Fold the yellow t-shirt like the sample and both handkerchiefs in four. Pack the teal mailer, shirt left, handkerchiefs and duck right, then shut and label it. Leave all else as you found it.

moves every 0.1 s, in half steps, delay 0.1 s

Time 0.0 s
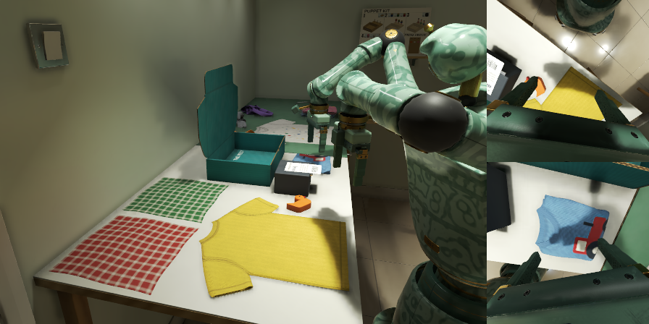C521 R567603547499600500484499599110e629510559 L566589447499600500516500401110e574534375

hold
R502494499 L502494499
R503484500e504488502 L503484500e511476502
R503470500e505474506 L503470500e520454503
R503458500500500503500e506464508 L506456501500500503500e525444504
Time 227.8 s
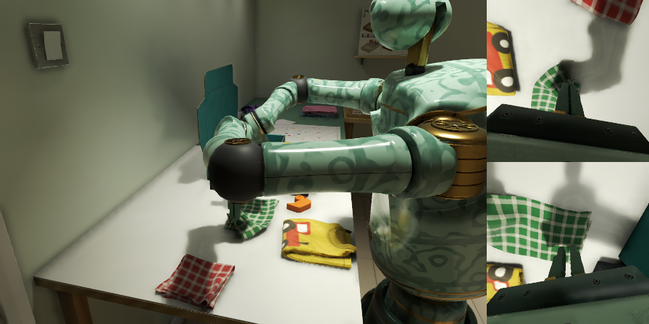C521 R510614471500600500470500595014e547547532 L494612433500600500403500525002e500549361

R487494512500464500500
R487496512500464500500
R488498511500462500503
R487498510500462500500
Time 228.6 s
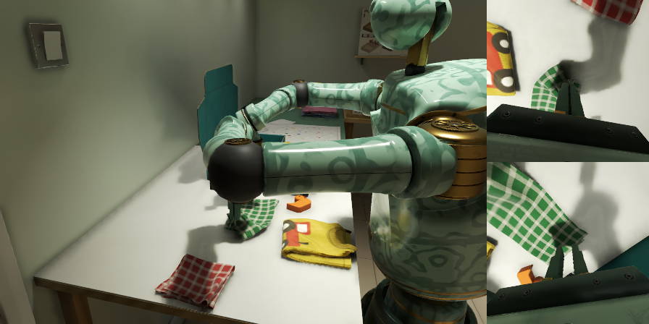C521 R504613475500600500426500568020e548551533 L494612433500600500403500525002e500549361

R484504509500462500500
R484504509500462500500
R486506508500462500500
R490506507500464500500
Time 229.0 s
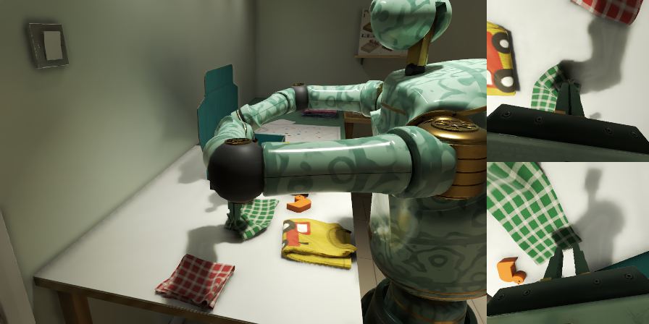C521 R501614477500600500410500544020e548554533 L494612433500600500403500525002e500549361

R492508506500468500503
R495510504500476500500
R497512502500484500500
R498510501500492500500
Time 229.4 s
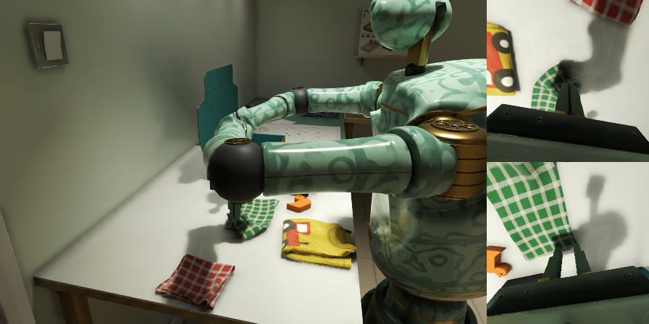C521 R500617478500600500404501527023e548557532 L494612433500600500403500525002e500549361

R500508500500496500500
hold
hold
hold
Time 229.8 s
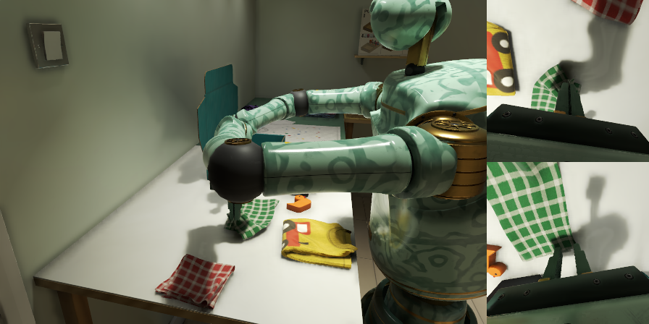C521 R499618478501600500403501525023e548558532 L494612433500600500403500525002e500549361

R500500500501502502500
R500500500501506502500
R500498500500512500500
R500498500500518500500
R499498498500524500500
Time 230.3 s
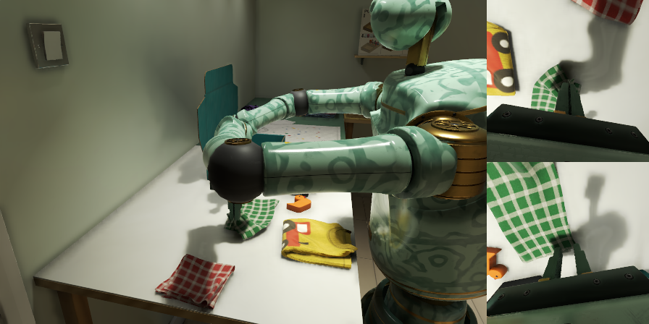C521 R499618478500600500405500531023e548557532 L494612433500600500403500525002e500549361

R496498498500530500500
R496498498501536502500
R496498498501538502500
R496498498501540502500
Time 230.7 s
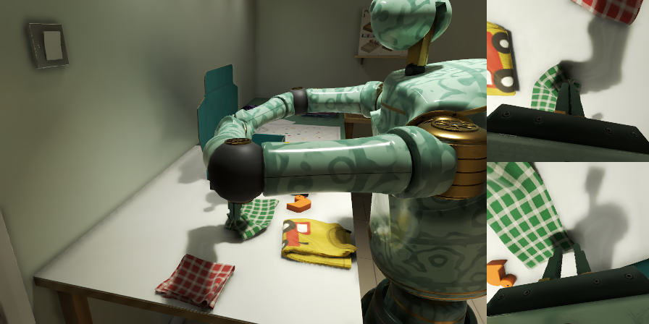C521 R498618478500600500415500552023e547555531 L494612433500600500403500525002e500549361

R496498498498540501500
R497500500498540501500
R497500500501538502500
R497498500501538502500
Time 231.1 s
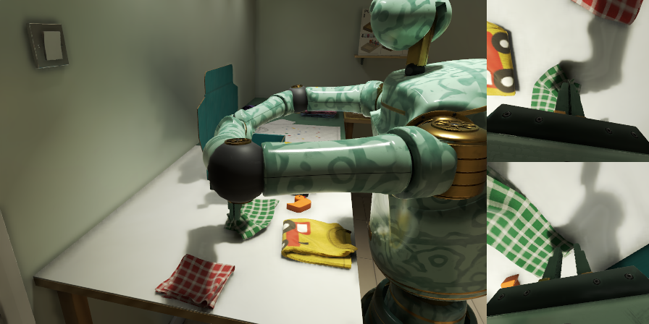C521 R497618478500600500434500575023e546554531 L494612433500600500403500525002e500549361

R496498498500540500500
R497500500500540500500
R497500500500538500500
R496498498498538501500
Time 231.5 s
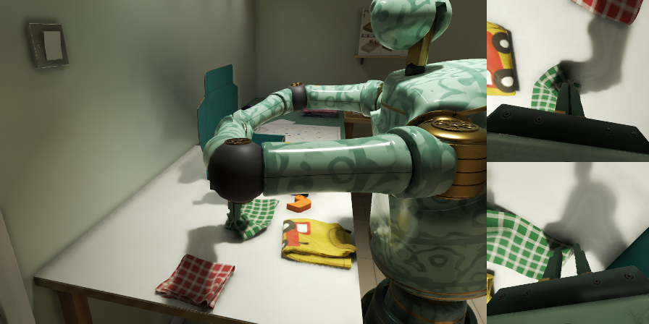C521 R497618478500600500458500591023e546552530 L494612433500600500403500525002e500549361

R498498497498540501500
R499500498500540500500e498500497
R498502497500540500500
R496504498500538500500
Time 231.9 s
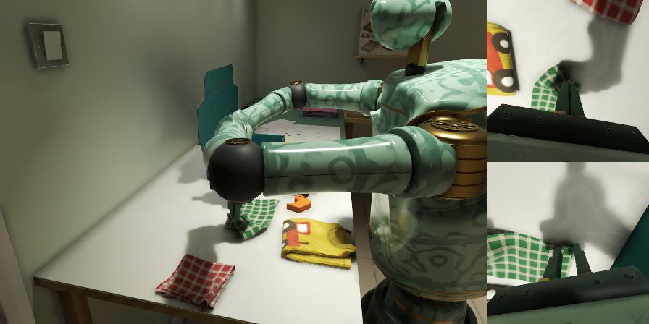C521 R496618477500600500485500599023e545551529 L494612433500600500403500525002e500549361

R497502500498538501500
R499502498498536501500
R500504500500534500500
R499506498500526500500
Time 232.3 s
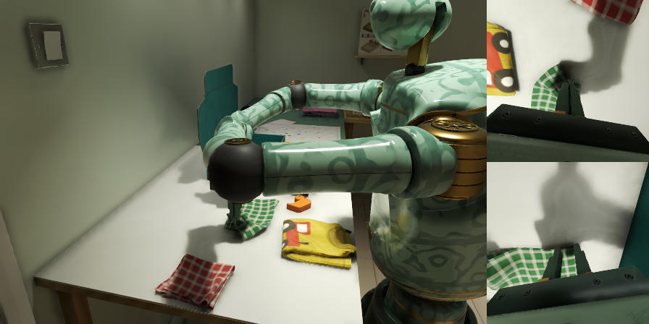C521 R495619477500600499516501599023e545551529 L494612433500600500403500525002e500549361

R499506498498516501500
R500506500498508501500
R500504500498504501500
R500502500500502500500
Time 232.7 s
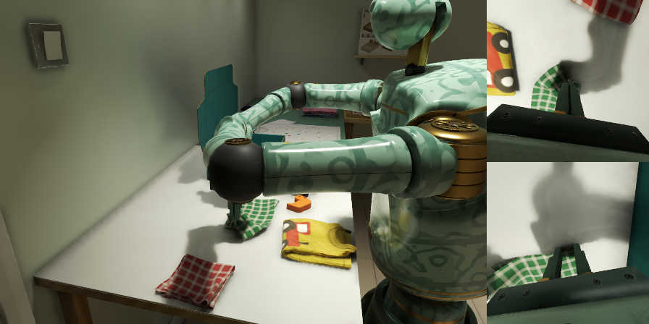C521 R495621477500600498524502597023e545551529 L494612433500600500403500525002e500549361

hold
hold
R502500499
R502506499
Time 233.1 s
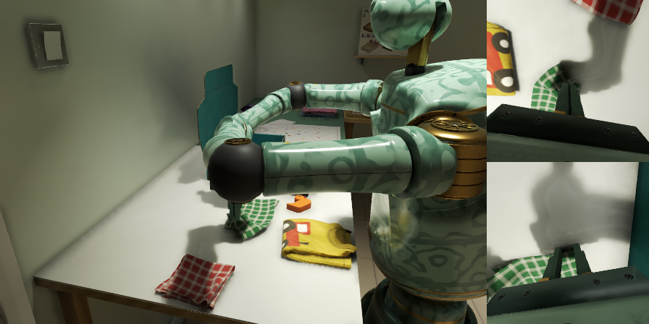C521 R495621477500600498524502597023e545551529 L494612433500600500403500525002e500549361

R502512499498502501500
R503516500
R503514500
R503512500500500500497
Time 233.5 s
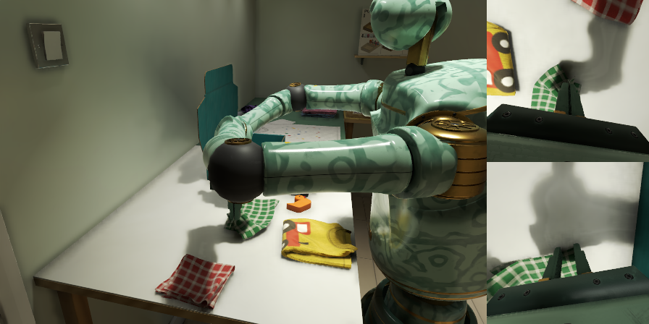C521 R495623477499600497525503597023e545552529 L494612433500600500403500525002e500549361

hold
R501508502
hold
R500506500
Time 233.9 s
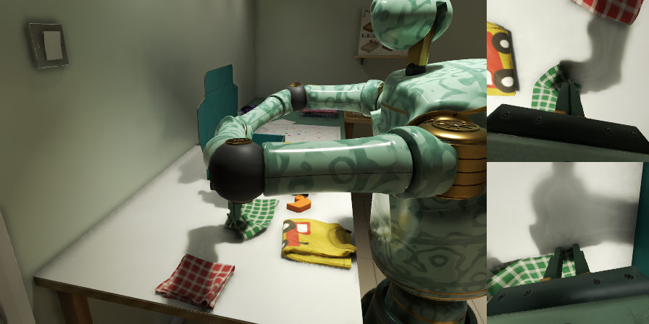C521 R495623477499600497525503597020e545552529 L494612433500600500403500525002e500549361

hold
hold
R503506500500500500495
hold
hold
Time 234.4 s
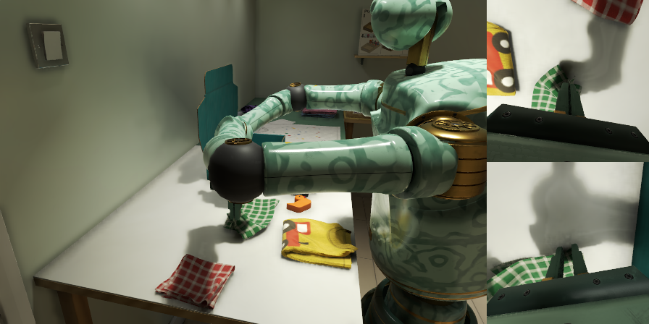C521 R495623477499600497525503597016e545552529 L494612433500600500403500525002e500549361

hold
R500506500500500500496
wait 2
R501506502
R501506502501500502497
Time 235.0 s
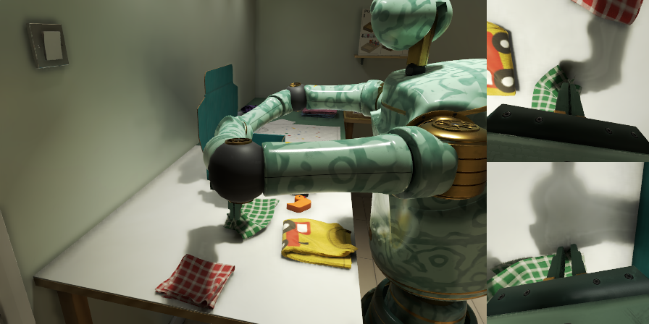C521 R495623477499600497525503597012e545553529 L494612433500600500403500525002e500549361

hold
hold
hold
R501506502500500500497
R501506502500500500505
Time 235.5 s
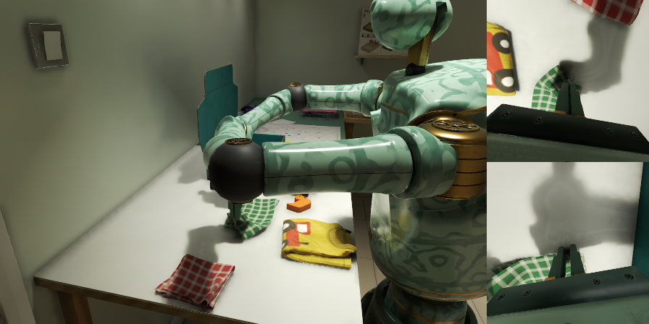C521 R495623477499600498525503597004e545552529 L494612433500600500403500525002e500549361

R503506500500500500504
R500500500
hold
hold
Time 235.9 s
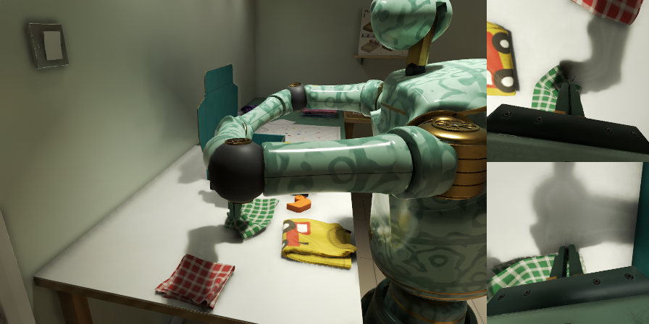C521 R495623477499600497525503597006e545552529 L494612433500600500403500525002e500549361

hold
hold
R502500499500500500494
hold
R500504500
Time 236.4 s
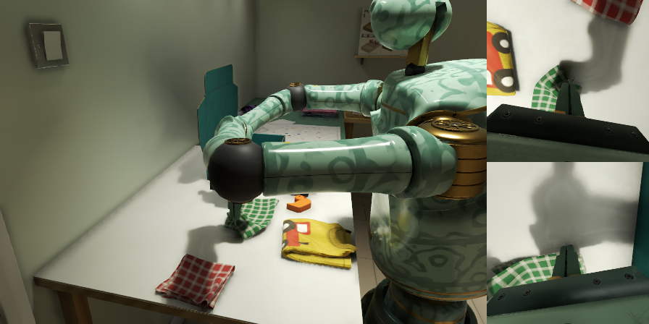C521 R495623477499600497525503597000e545552529 L494612433500600500403500525002e500549361

hold
hold
hold
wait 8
R500496500500500500514
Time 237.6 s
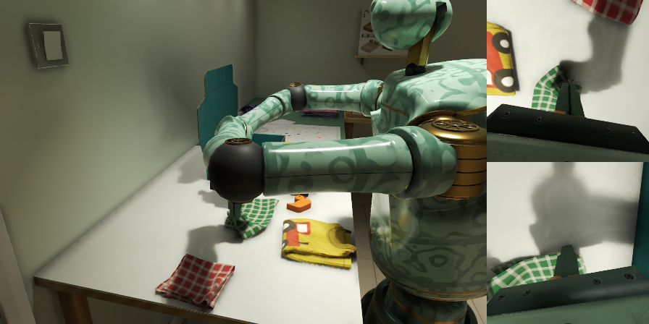C521 R495623477499600497525503597000e545552529 L494612433500600500403500525002e500549361

R503488500500500500520
R506484498
R508488497500500500504
R508496497
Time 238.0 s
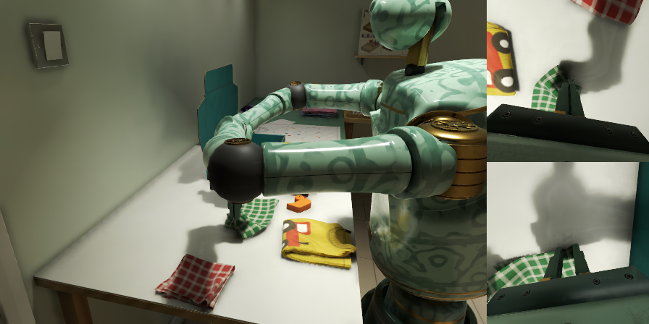C521 R495620476499600497525503597024e545551529 L494612433500600500403500525002e500549361

R508502497
hold
hold
hold
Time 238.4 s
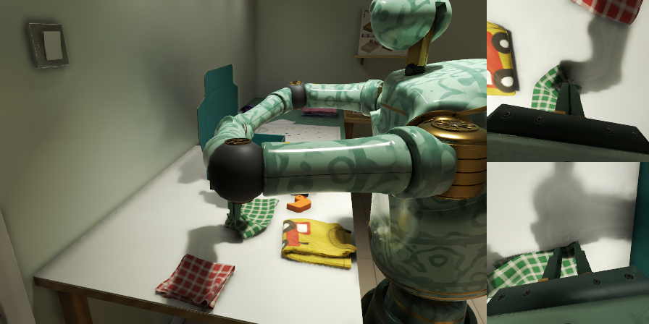C521 R496621476499600497525503597024e545551530 L494612433500600500403500525002e500549361

R503500500
R506500501502498499500
hold
hold
R502500499
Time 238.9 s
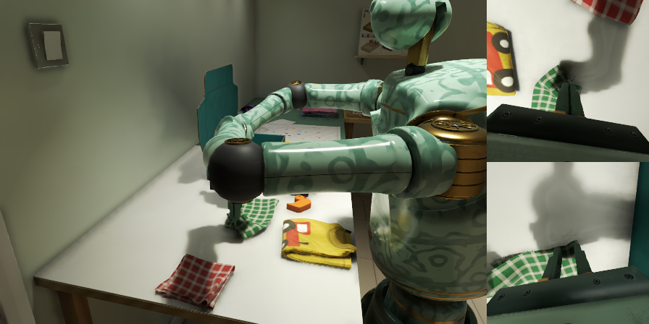C521 R497621476500600498524502597024e545551530 L494612433500600500403500525002e500549361

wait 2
R502506499498502501500
R502512499
R502514499
R500514500
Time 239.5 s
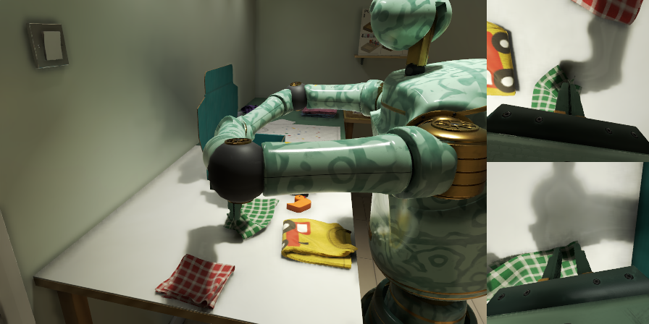C521 R497623476499600497525503597024e545552530 L494612433500600500403500525002e500549361

hold
R500510500
R500508500
hold
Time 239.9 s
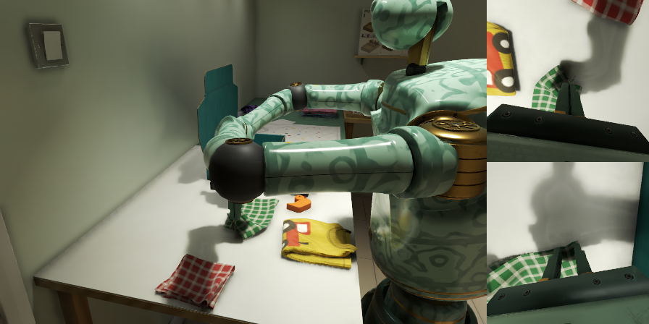C521 R497623476500600498525502597024e545552529 L494612433500600500403500525002e500549361

R500506500
hold
hold
R500506500500500500494
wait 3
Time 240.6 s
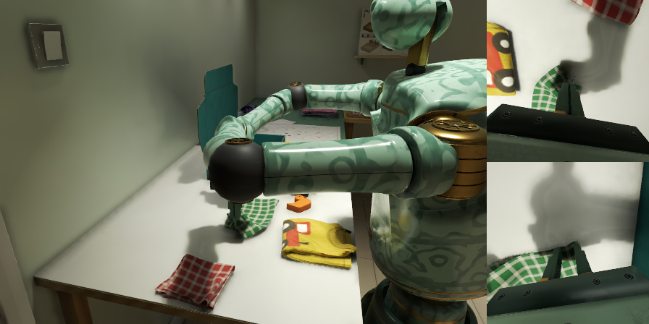C521 R497623476500600498525502597024e545552529 L494612433500600500403500525002e500549361

hold
hold
R502506499498500501497
R502506499498500501497
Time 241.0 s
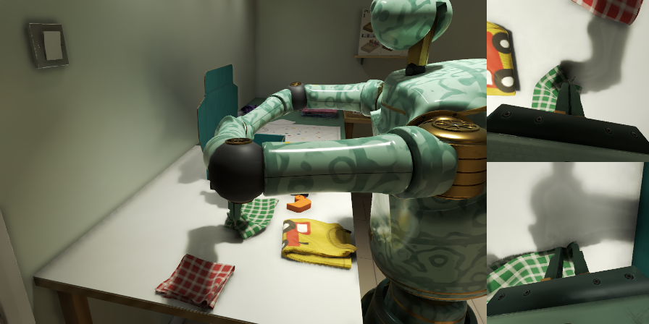C521 R497623476500600498525502597016e545552529 L494612433500600500403500525002e500549361

hold
hold
R502506499500500500495
hold
hold
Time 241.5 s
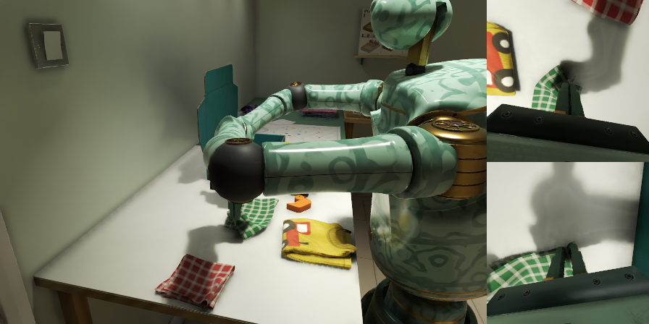C521 R497623476499600498525502597011e545552529 L494612433500600500403500525002e500549361

hold
R503506500500500500497
hold
hold
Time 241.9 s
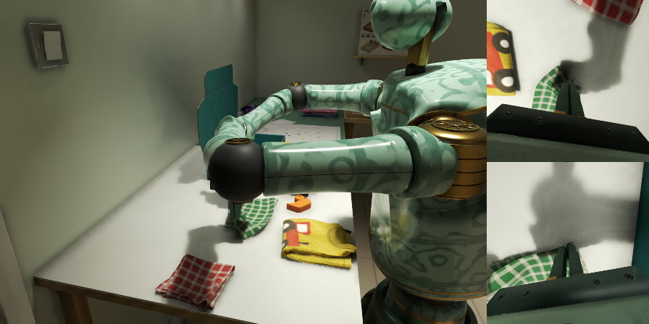C521 R497623476499600498525502597007e545552529 L494612433500600500403500525002e500549361

R502508499
R502506499500500500497
hold
R502508499500500500505
hold
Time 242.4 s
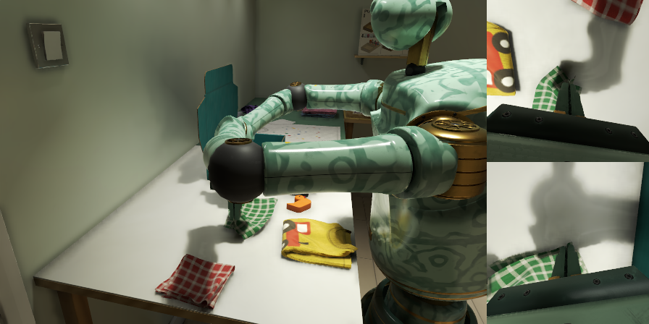C521 R497623476499600498525502597004e545552529 L494612433500600500403500525002e500549361

R501506502500500500495
hold
hold
hold
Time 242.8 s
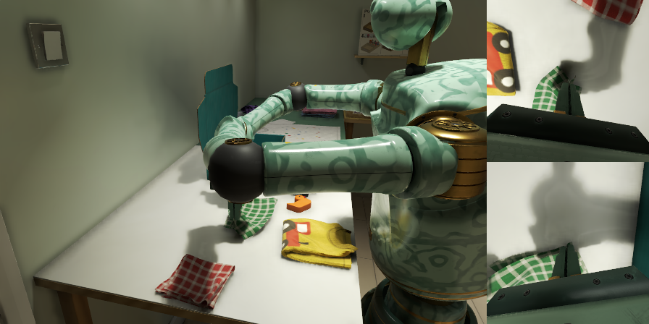C521 R497623476499600498525502597002e545552529 L494612433500600500403500525002e500549361

hold
R503508500
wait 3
R501506502
hold
hold
R503502500
R503496500 L499498498
R503488500 L496496498
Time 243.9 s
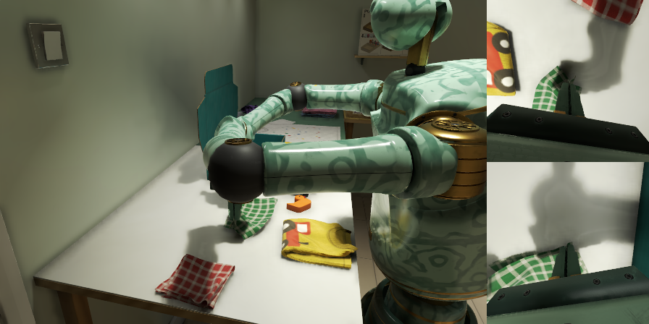C521 R497622476499600498525502597002e545552530 L494612433500600500403500525002e500549361

R504480499 L495494496
R503472498502500499500 L494492495
R503464498503500498500 L492488493
R506458495 L493484490
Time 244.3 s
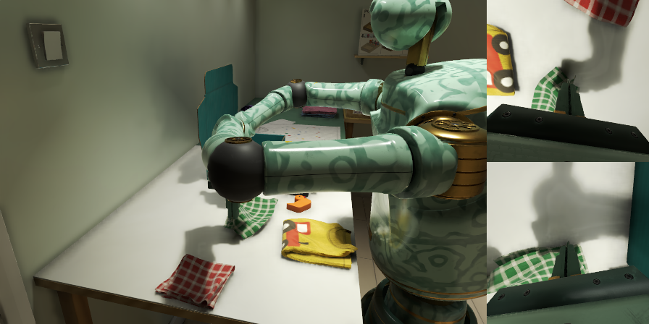C521 R497617476500600499525501597002e545548530 L492610432500600500403500525002e500547360

R508454494 L493480490
R506452495 L496476491
R505450494 L496472491
R505450494 L496468488
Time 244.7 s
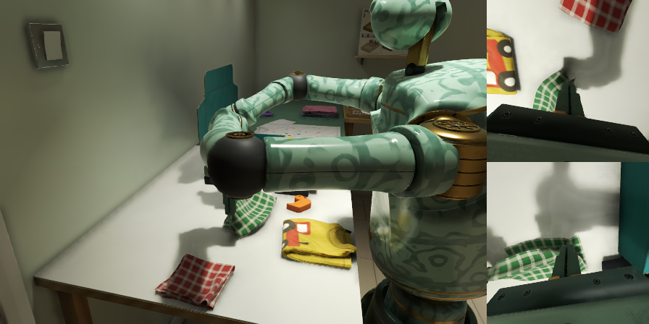C521 R499607474500600499525501597002e545542530 L491605430500600500403500525002e500545358

R505450494 L497464490
R504450495 L495462494
R500448497 L495460496
R496448498 L493458498
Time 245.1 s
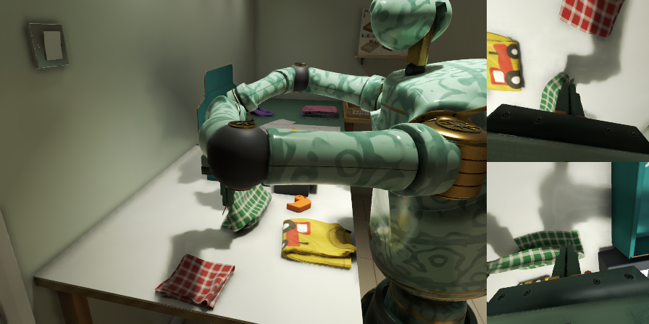C521 R499596474500600499525501597002e546535529 L490598428500600500403500525002e500540356

R493448498 L490454500
R490448500 L487450500
R487448502 L486448501
R485448504 L484448502
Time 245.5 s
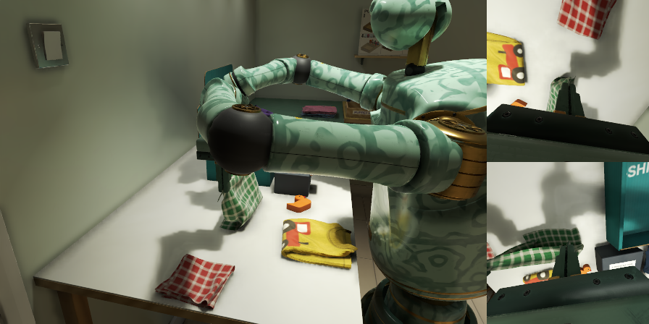C521 R497584474500600499525501597002e546528528 L487586428500600500403500525002e501534357

R485448504501502502500 L482448503
R485448504 L481448504
R484450505 L481450504
R481450504 L479452506
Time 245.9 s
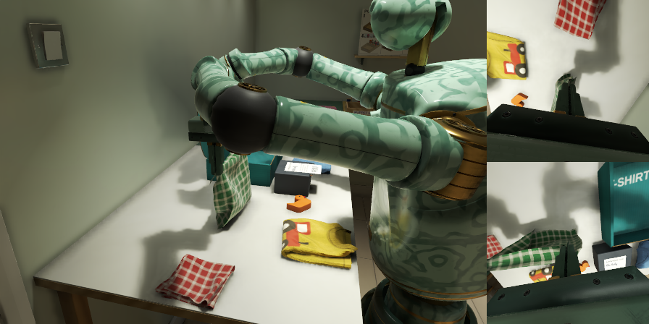C521 R493574475500600500525501597002e546522525 L483575429501600500403501525002e502527359

R476450505 L478454507
R476454505 L476456505
R476458505 L479460506
R481466504 L481466504
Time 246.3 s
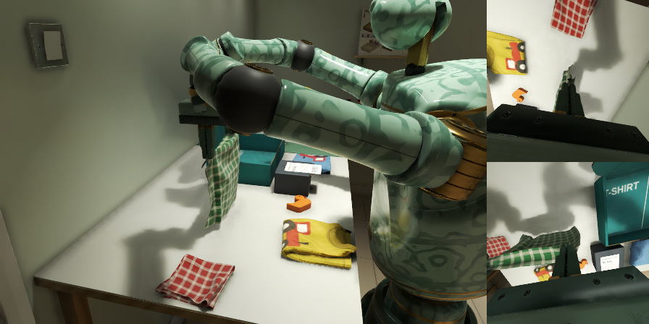C521 R488564476500600499525501597002e546518520 L478566430501600500403501525002e504522363

R485474504 L485474504
R490482503 L490482503
R494488502 L494490502
hold
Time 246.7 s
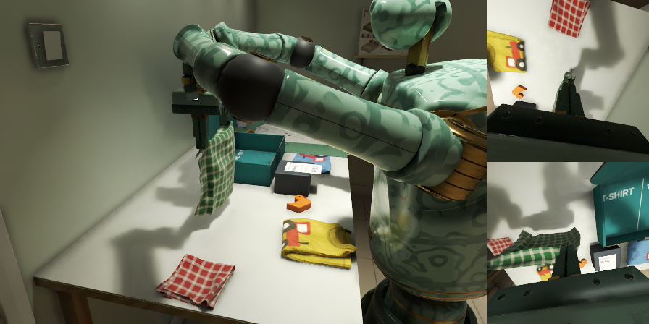C521 R486561476500600499525501597002e545516518 L476563431501600500403501525002e504519365

L500498500
hold
L502498499
hold
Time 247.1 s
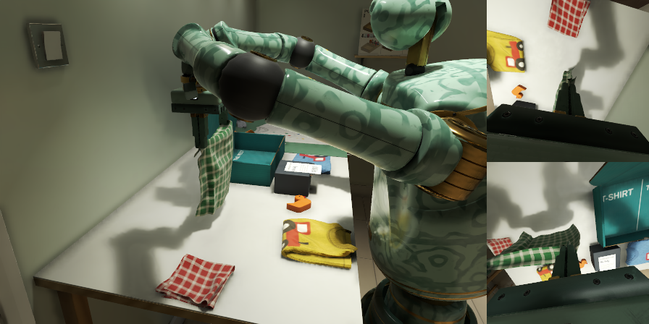C521 R486561476500600500525500597002e545516518 L476563431500600500403500525002e504519365

hold
hold
L503498500
hold
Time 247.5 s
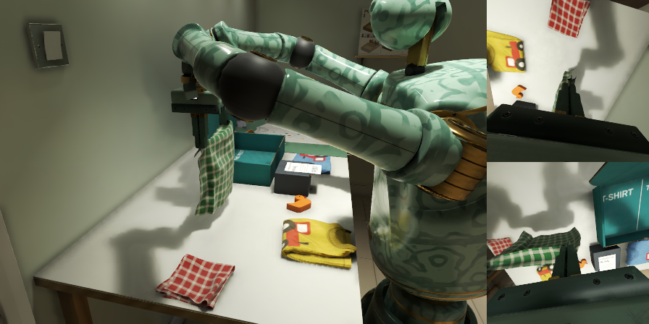C521 R486561476500600500525500597002e545516518 L476563431500600500403500525002e504519365

hold
hold
hold
hold
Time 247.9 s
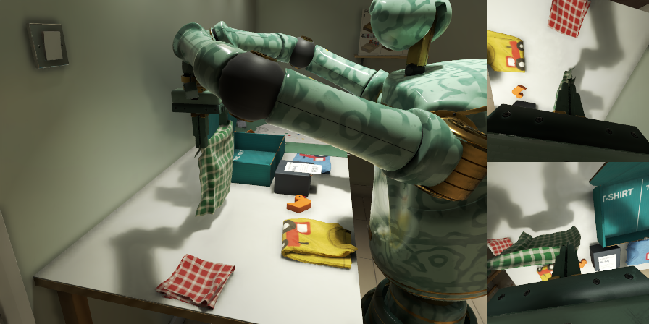C521 R486561476500600500525500597002e545516518 L476563431500600500403500525002e504519365

hold
hold
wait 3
R503498498
R506500498 L506500498
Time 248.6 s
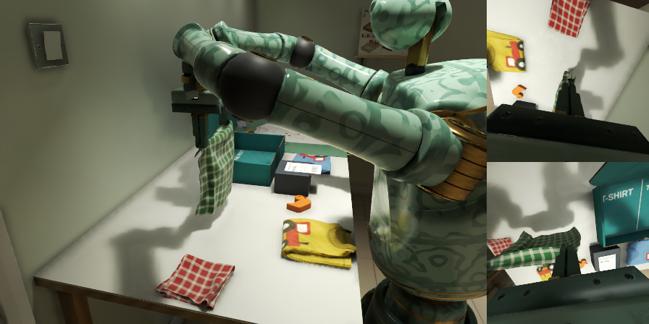C521 R486561476500600500525500597002e545516518 L476563431500600500403500525002e504519365

R509502498501500502500 L510502497
R513504498501500504500 L514502495
R519506496502500506500 L518504494
R524508495502500506500 L522506493
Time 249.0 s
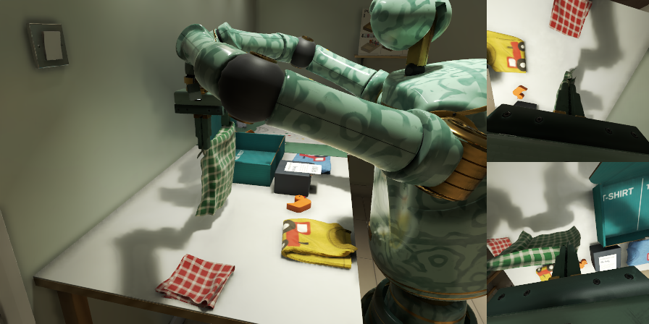C521 R489562476496600501525500597002e546516521 L479564430500600500403500525002e504520363

R525510494502500506500 L527510492
R525512494502500509500 L527512492
R527516492502500509500 L528514491
R530516493503498508500 L528516491
